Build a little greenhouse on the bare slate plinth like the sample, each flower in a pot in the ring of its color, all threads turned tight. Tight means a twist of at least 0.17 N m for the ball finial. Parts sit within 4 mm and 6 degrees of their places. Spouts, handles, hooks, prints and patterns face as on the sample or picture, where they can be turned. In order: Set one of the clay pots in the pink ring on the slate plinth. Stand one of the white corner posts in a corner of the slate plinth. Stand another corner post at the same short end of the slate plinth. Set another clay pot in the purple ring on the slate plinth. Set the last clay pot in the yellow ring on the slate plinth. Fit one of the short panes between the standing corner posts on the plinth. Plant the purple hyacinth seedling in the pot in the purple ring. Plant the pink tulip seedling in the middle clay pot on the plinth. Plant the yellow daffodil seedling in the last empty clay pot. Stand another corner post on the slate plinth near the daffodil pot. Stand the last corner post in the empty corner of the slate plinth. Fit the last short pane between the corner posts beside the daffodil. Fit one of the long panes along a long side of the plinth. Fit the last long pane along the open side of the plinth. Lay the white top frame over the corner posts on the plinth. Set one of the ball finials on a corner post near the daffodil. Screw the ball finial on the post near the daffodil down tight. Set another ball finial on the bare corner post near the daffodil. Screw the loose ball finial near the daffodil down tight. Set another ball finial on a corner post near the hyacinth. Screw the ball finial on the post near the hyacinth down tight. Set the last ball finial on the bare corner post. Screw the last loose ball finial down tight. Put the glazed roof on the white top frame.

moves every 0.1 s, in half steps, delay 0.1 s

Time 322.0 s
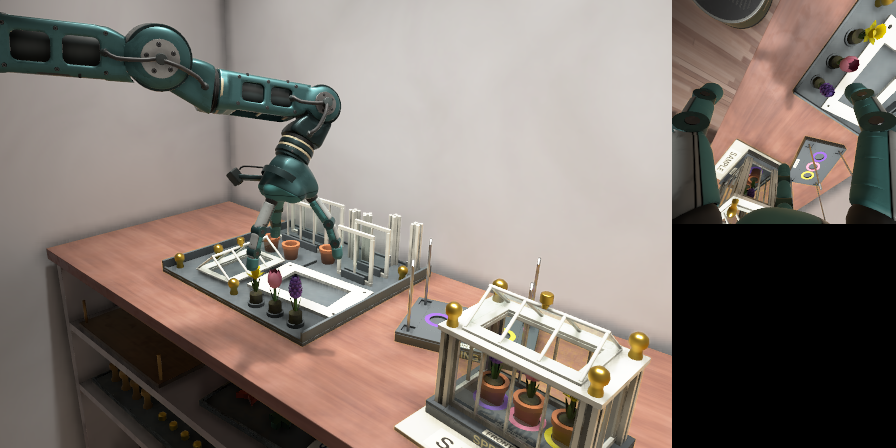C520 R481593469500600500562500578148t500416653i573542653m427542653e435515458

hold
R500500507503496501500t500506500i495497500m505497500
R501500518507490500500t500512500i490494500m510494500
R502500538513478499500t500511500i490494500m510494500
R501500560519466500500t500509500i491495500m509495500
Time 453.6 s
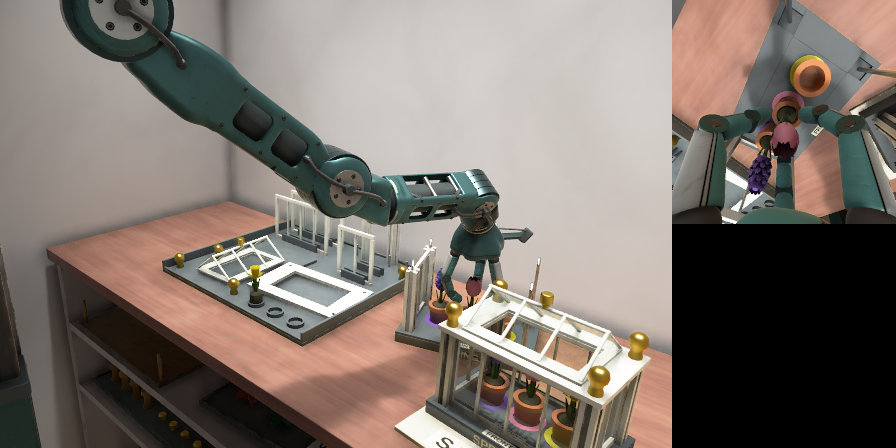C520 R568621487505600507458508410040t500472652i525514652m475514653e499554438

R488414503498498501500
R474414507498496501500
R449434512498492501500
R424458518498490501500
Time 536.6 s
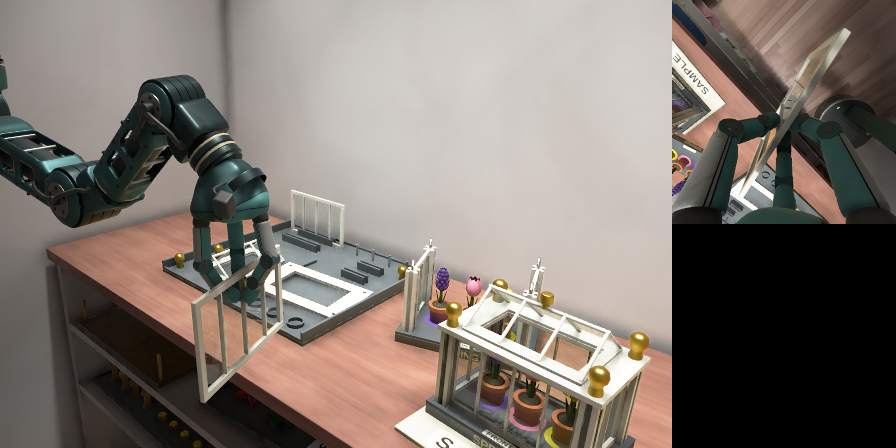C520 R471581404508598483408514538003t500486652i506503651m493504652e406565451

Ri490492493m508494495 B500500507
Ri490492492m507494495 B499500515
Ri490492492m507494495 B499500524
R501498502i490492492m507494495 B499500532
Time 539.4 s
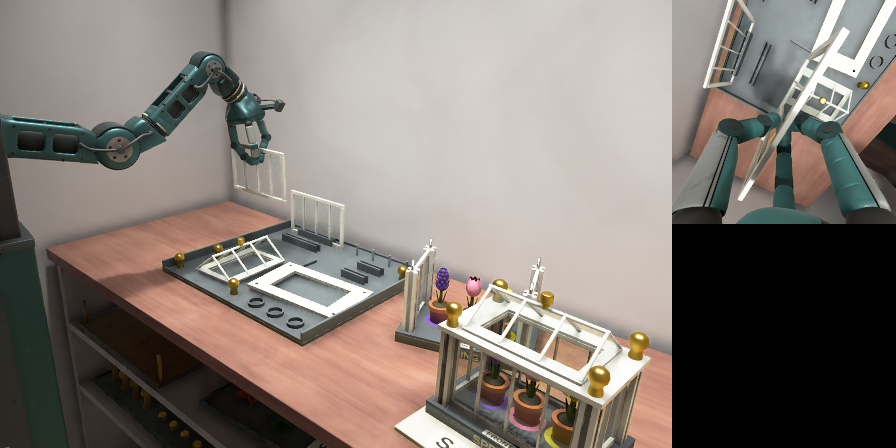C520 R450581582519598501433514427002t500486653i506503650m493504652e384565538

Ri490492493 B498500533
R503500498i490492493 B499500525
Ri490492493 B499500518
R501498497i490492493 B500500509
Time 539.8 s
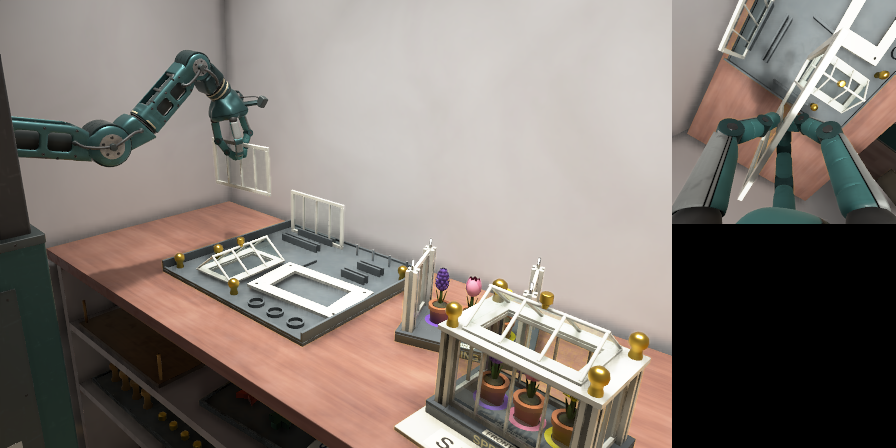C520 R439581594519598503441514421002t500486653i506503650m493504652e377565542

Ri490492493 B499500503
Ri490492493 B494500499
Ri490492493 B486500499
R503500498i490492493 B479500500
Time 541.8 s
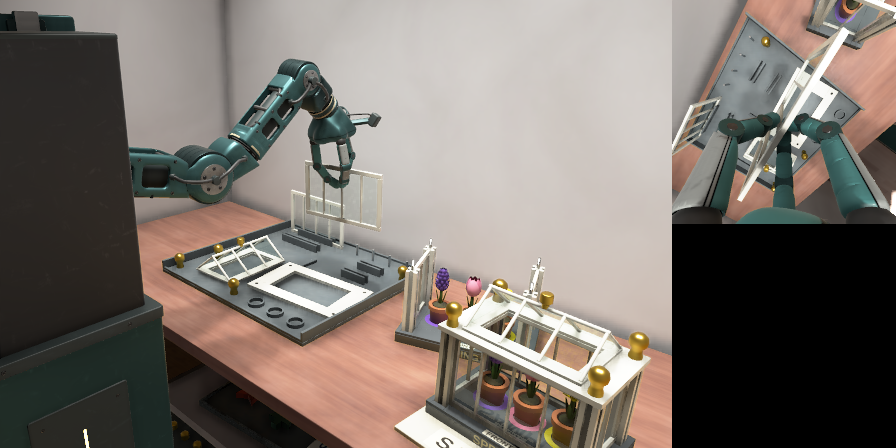C520 R507581532519598503442514420002t500486653i506503651m493504652e445565480

Ri490491492 B429500500
Ri490491492 B432500500
Ri491491493 B437500500
Ri491491493 B441500500
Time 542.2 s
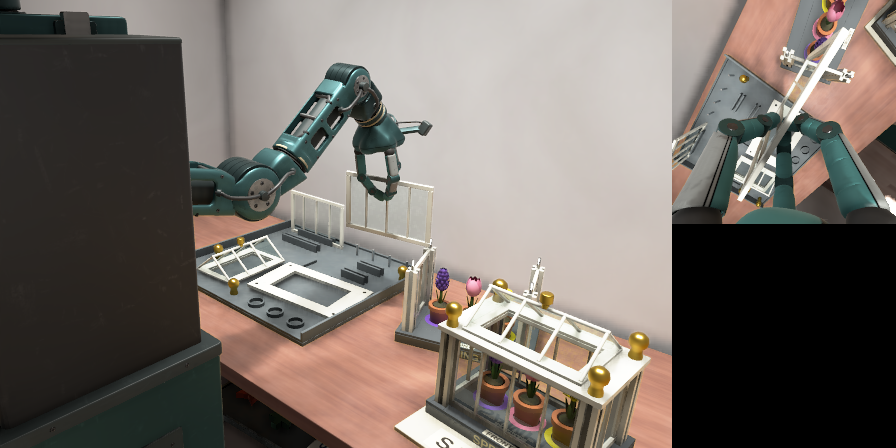C520 R529581511519598503442514420002t500486653i506503651m493504652e467565459

Ri491491493 B445500500
Ri491491493 B450500500
Ri491491493 B457500500
Ri491491493 B463500500
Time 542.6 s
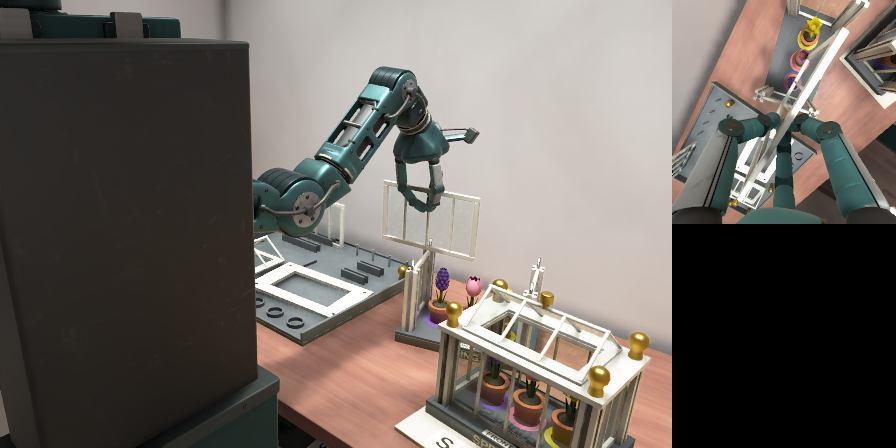C520 R546581495519598503442514420002t500486653i506503651m493504652e485565443

Ri491491493 B469500500
Ri491491493 B475500500
Ri491491493 B483500500
Ri491491493 B490500500
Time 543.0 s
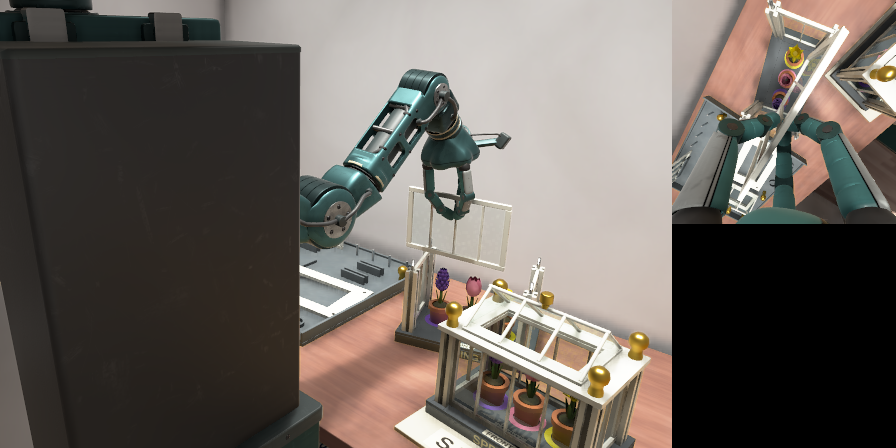C520 R556581486519598503442514420002t500486653i506503651m493504652e495565434

Ri491491493
Ri491491493
Ri491491493
Ri491491493
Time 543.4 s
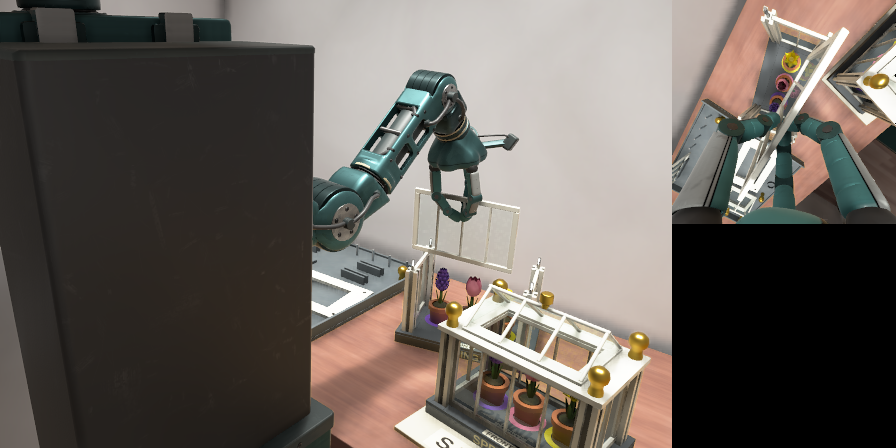C520 R558581485519598503442514420002t500486653i506503651m493504652e496565433

Ri491491493
Ri491491493
Ri491491493
Ri491491493
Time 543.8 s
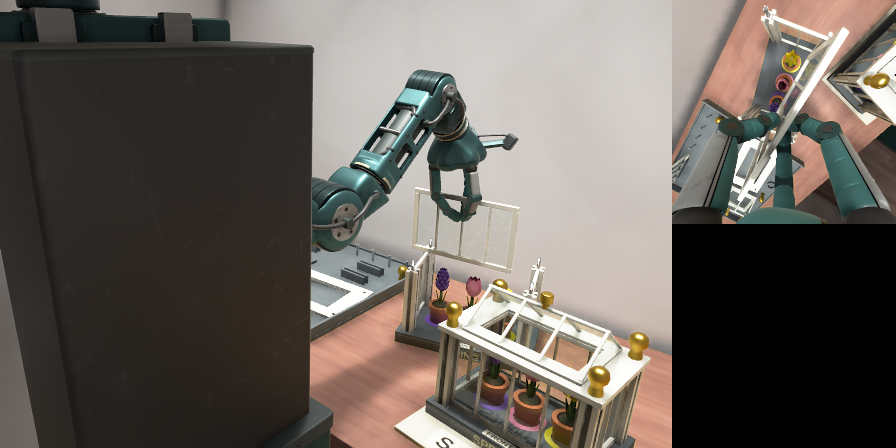C520 R558581484519598503442514420002t500486653i506503651m493504652e496565433

Ri491491493
Ri491491493
Ri491491493
R500494493498498501500i491491493
R502486485497494502500i491491493
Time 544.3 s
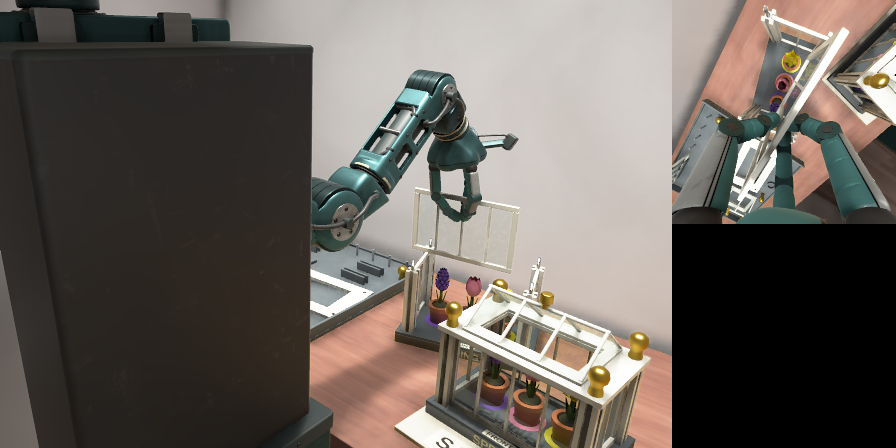C520 R558581485519598503442514420002t500486653i506503651m493504652e496565433

R507478470493488504500i491491493
R511476456488482507500i491491493
R513482452488480507500i491491493
R510490459490482506500i491491493
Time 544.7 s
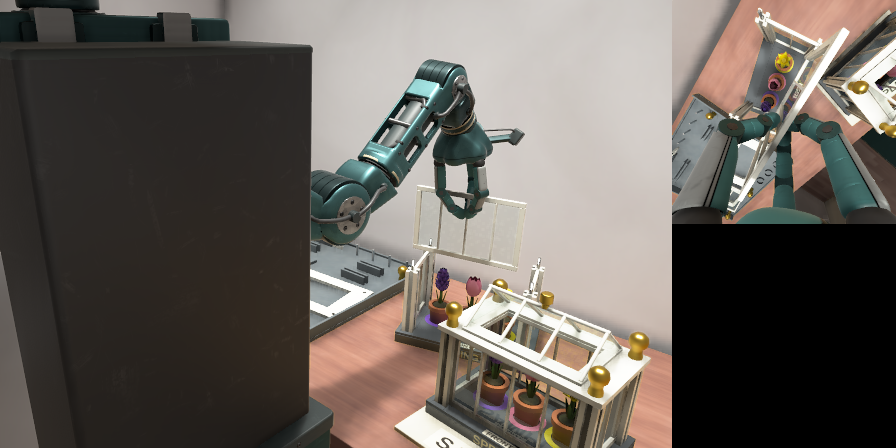C520 R559577479516599499449508415002t500486653i506503651m493504652e500561430

R507498470490488503500i491491493
R505500481494492501500i491491493
R501502490497496502500i491491493
R500500496i491491493
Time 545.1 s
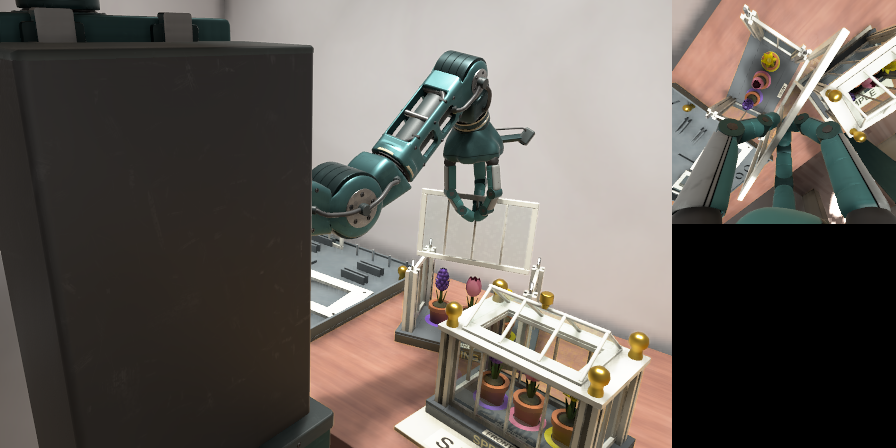C520 R561576472513599494457501410002t500486653i506503651m493504652e502558427

Ri491491493
Ri491491493
Ri491491493
Ri491491493
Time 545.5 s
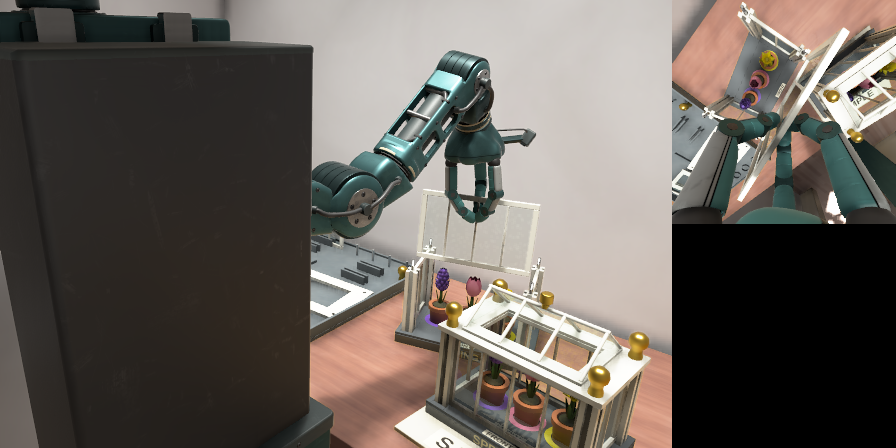C520 R561577471512599494458500409002t500486653i506503651m493504652e503558427

Ri491491493
Ri491491493
Ri491491493
R499504498503500498500i491491493
R499512498507500496500i491491493
R499522498510500497500i491491493
R499530498511500495500i491491493
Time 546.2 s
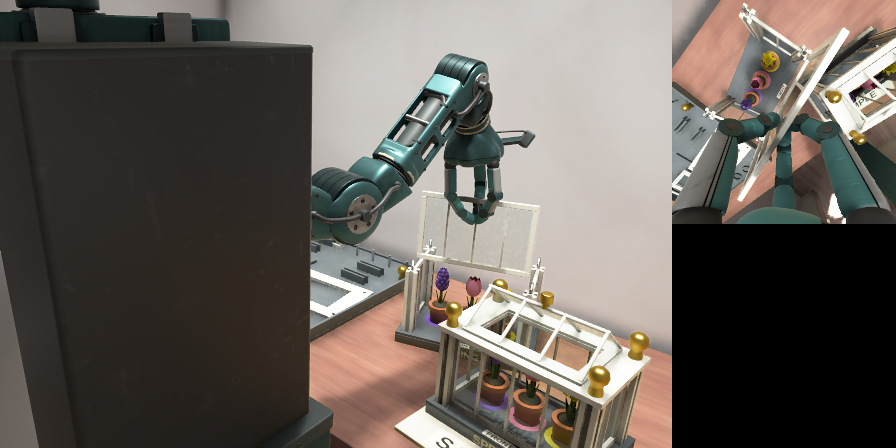C520 R561578471514599496458502409002t500486653i506503651m493504652e502561426

R498530497510500497500i491491493
R499524498i491491493
R500510500i491491493
Ri491491493
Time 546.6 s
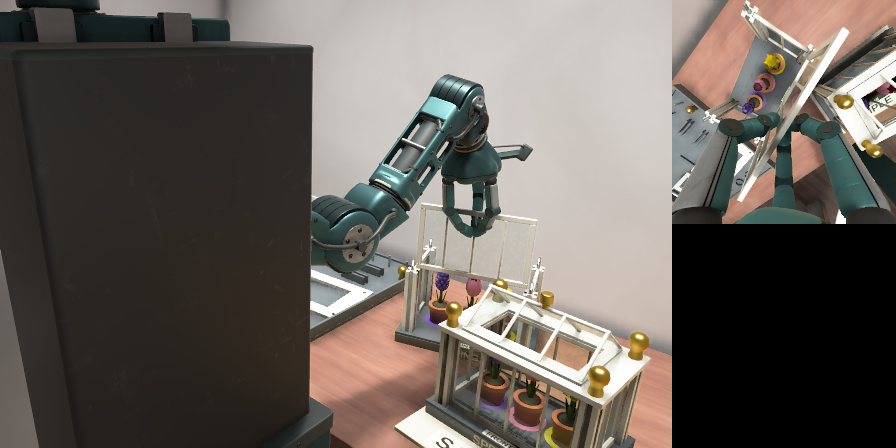C520 R561584471516599502458509410002t500486653i506503651m493504652e502569424

Ri491491493
Ri491491493
Ri491491493
R499500498i491491493
Ri491491493
Ri491491493
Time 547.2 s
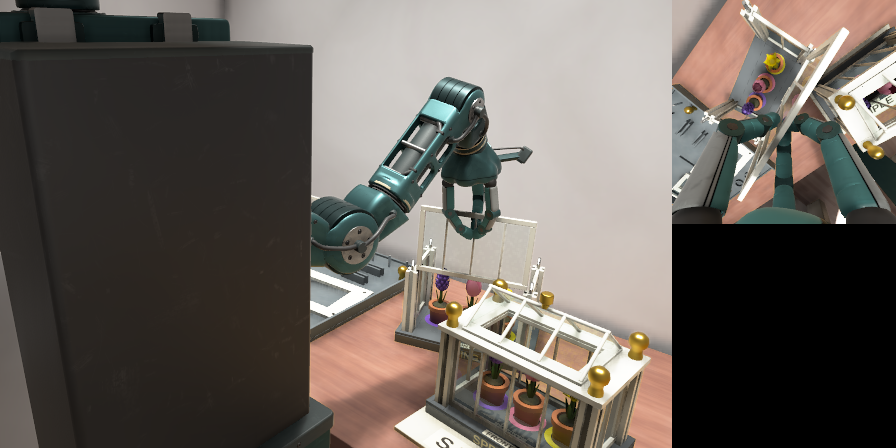C520 R561584471516599502458509410002t500486653i506503651m493504652e501569424

Ri491491493
R500498500502502499500i491491493
Ri491490493
R498500501i491490493
R498504501i491490493
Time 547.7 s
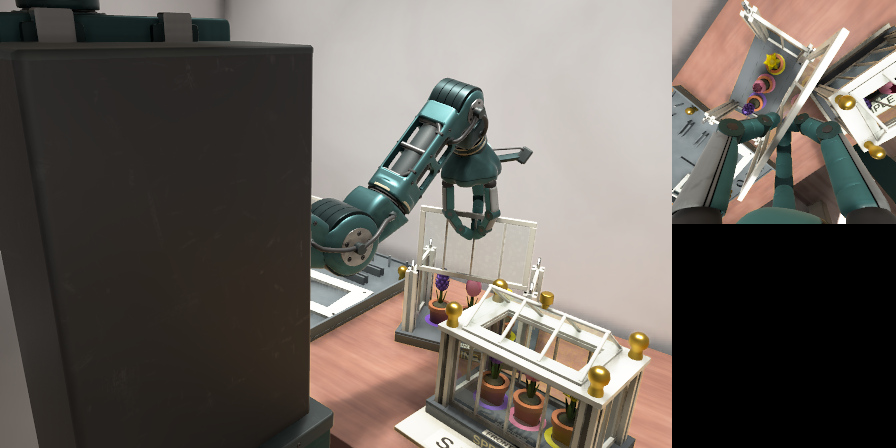C520 R561584471516599503457510410002t500486653i506503651m493504652e501570424

R500508500i491490493
R499510498i491490493
R499508498i491490493
R499508498i491490493
